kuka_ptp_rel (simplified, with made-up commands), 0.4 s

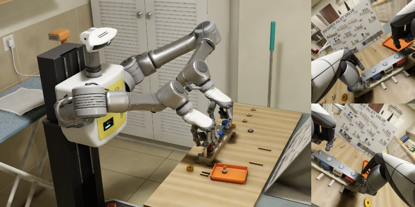R joints 113 63 -101 131 66 -64 101, 599 -98 92, 2 8 -100, 100 1 2, 24, tips 14 23 134, 16 78 136, 7 47 80, -10 44 71. L joints 107 57 -90 129 67 -73 103, 597 57 96, 2 -8 -100, -100 -1 -2, 23, tips 14 -23 134, 17 -78 135, 7 -47 79, -11 -43 71. Torso joints 534. Base. Camera 1183 -1477 954, -45 79 -42, 88 47 -6

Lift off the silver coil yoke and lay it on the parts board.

R: GRIP(19.6)
R: SET_thumb({thumb_x 0.1, thumb_y 4.7, thumb_z 0.0})
R: SET_index({index_x 0.1, index_y -3.9, index_z 0.0})
L: PTP_REL {A1 -0.15, A2 -0.04, A3 -0.06, A4 -0.02, A5 -0.19, A6 0.04, A7 0.05}
L: GRIP(19.3)
L: SET_thumb({thumb_x 0.9, thumb_y -5.1, thumb_z 0.0})
L: SET_index({index_x 0.0, index_y 1.5, index_z 0.0})
